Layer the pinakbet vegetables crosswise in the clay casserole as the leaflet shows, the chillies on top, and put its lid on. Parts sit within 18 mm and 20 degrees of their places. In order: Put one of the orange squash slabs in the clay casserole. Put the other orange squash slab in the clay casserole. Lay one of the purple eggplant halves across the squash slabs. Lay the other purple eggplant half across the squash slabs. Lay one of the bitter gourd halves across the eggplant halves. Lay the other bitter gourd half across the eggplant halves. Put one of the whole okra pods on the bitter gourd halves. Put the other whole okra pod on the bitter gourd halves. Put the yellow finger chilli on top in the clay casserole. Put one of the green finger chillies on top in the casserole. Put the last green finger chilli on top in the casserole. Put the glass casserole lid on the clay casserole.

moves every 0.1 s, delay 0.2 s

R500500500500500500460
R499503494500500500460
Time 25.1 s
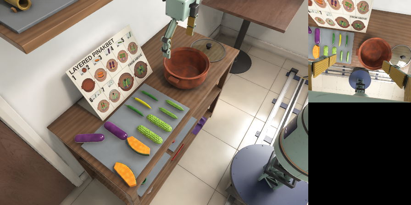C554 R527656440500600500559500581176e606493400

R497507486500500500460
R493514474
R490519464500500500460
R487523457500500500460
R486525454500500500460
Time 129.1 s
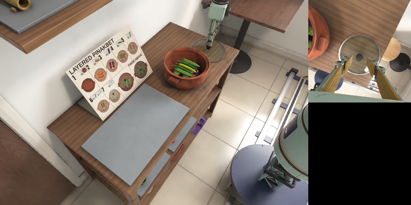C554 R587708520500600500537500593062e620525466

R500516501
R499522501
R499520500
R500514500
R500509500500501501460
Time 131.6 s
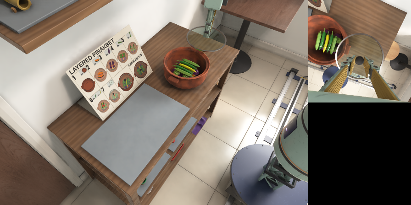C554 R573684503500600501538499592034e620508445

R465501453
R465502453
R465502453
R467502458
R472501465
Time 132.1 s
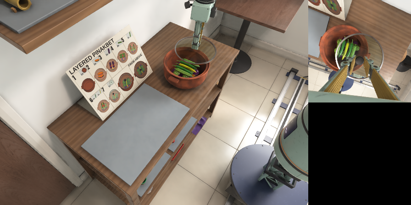C554 R553685476500600501538499592034e606506429

R481501475
R488500484
R495500493
hold
hold
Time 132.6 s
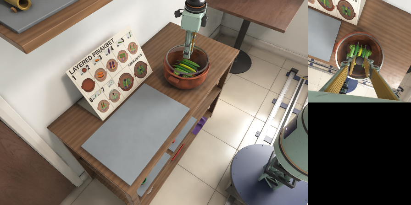C554 R544686464500600500538500592034e600506422

hold
hold
R500504500
R499510499
R499514499
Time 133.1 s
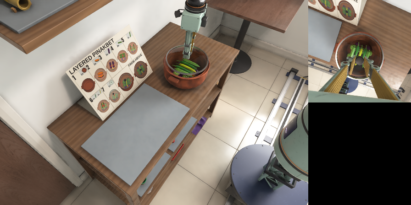C554 R544686464499600500538501592034e600506423

R500512499
R500508500
R500504500
R500501500
hold
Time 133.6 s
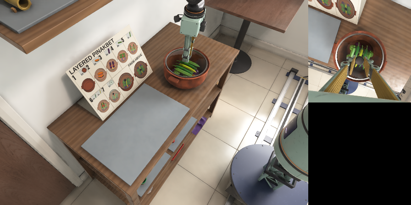C554 R544692464499600500538501592034e597510425

hold
R500500500500499500510
hold
hold
hold
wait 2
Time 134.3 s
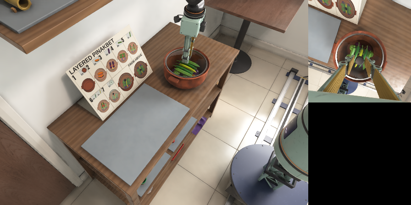C554 R544692464499600500538501593044e597510425

R501495500500500499540
R501487499500500499540
R504474497501500500537
R508462494
R514457489
R519460486
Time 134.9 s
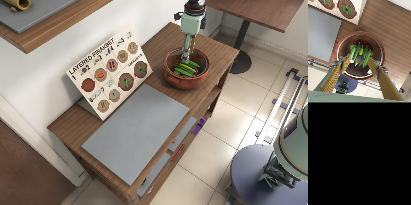C554 R544687464500600500537500593082e599506422

R521469484
R522477484
R518485487
R514491490
R510495493
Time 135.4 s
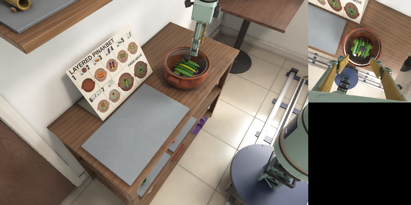C554 R554669457499600501538499593090e614493411

hold
R501499499
hold
hold
hold
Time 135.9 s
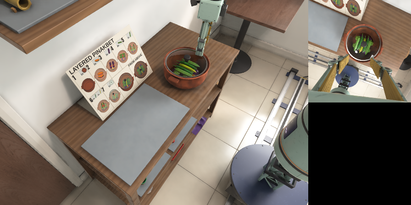C554 R558666454499600501538500593090e618490408

hold
hold
hold
hold
hold
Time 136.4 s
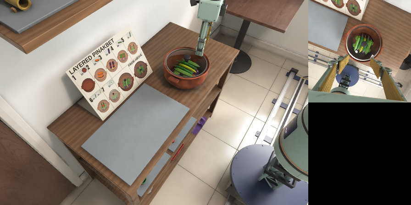C554 R558666454500600500538500593090e618490409

hold
hold
hold
hold
hold
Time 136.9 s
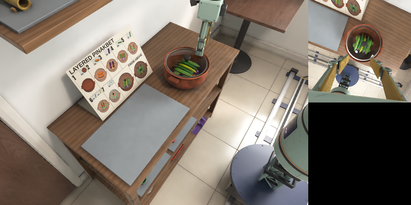C554 R558666453500600500538500593090e618490409

done
